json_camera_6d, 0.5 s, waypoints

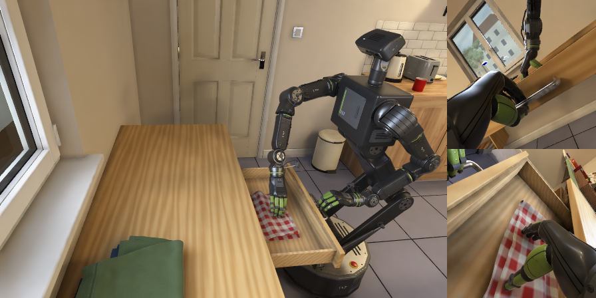R 240 257 1275, -14 87 48, 15 50 -85, 96, tips 15 -11 123, 21 104 125, 4 104 125, -13 105 122, -28 103 103. L 437 258 1278, -80 57 21, 59 65 49, 6, tips 15 -38 122, 18 -58 124, 4 -59 124, -13 -59 122, -28 -58 109. Base. Camera 1574, 5 -86 -51
{"right": {"position": [0.240, 0.257, 1.275], "rotation": [0.979, 0.048, 0.199, 0.149, 0.499, -0.854], "gripper": 0.096, "thumb": [0.015, -0.011, 0.123], "index": [0.021, 0.104, 0.125], "middle": [0.004, 0.104, 0.125], "ring": [-0.013, 0.105, 0.122], "little": [-0.028, 0.103, 0.103]}, "left": {"position": [0.437, 0.258, 1.278], "rotation": [-0.139, -0.512, 0.848, 0.588, 0.646, 0.487], "gripper": 0.006, "thumb": [0.015, -0.038, 0.122], "index": [0.018, -0.058, 0.124], "middle": [0.004, -0.059, 0.124], "ring": [-0.013, -0.059, 0.122], "little": [-0.028, -0.058, 0.109]}, "base": [0.000, 0.000, 0.000]}

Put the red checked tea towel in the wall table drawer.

{"right": {"position": [0.240, 0.261, 1.277], "rotation": [0.979, 0.048, 0.199, 0.149, 0.499, -0.854], "gripper": 0.096, "thumb": [0.015, -0.011, 0.124], "index": [0.021, 0.104, 0.125], "middle": [0.004, 0.104, 0.125], "ring": [-0.013, 0.105, 0.122], "little": [-0.028, 0.103, 0.103]}, "left": {"position": [0.437, 0.258, 1.277], "rotation": [-0.144, -0.516, 0.844, 0.592, 0.638, 0.492], "gripper": 0.000, "thumb": [0.017, -0.067, 0.109], "index": [0.020, -0.038, 0.115], "middle": [0.004, -0.050, 0.118], "ring": [-0.012, -0.054, 0.120], "little": [-0.027, -0.059, 0.109]}, "base": [0.000, 0.000, 0.000]}
